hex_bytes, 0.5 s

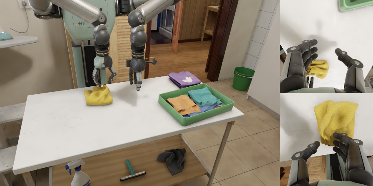R -170 492 932, 1 100 -1, -98 0 -22, 35, tips 0 -27 145, 23 26 147, 0 26 147, -23 26 147. L 0 478 884, -1 100 0, 19 0 -98, 48, tips 0 34 145, 23 -33 147, 0 -33 147, -23 -32 147. Base. Camera 1374, 2 51 86, 100 -3 0

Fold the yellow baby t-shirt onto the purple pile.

845822934800800800C5580083B7F28007D37F38007DC8008007D37F28008008008008008009C7800800800800800800800800800800800800800800800
